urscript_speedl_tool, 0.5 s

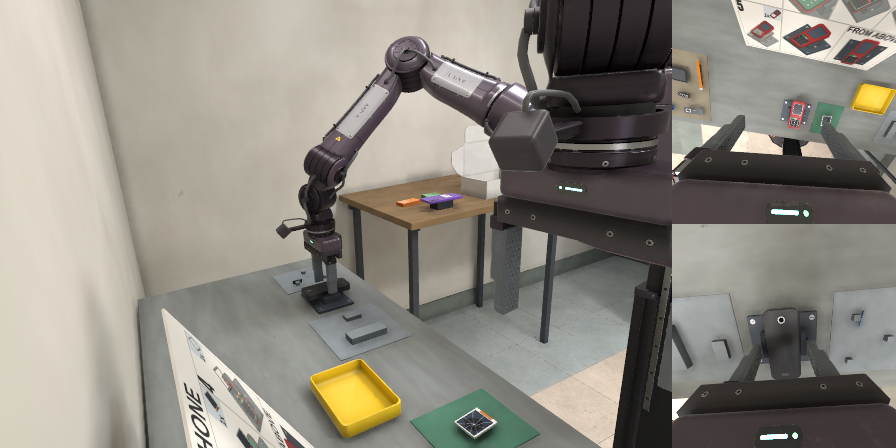R -55 419 914, 1 100 0, -45 0 89, 65. L 164 173 272, 0 100 0, -52 0 85, 110. Base. Camera 466, -2 29 96, 100 7 0

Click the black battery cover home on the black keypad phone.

speedl(in_tool([-0.001, -0.002, -0.141, 0.00, 0.00, 0.00]), a=5) # right
rq_move(105) # right
speedl(in_tool([0.000, 0.000, 0.000, 0.00, 0.00, 0.00]), a=5) # left
rq_move(0) # left
set_base([0.000, 0.000, 0.000])
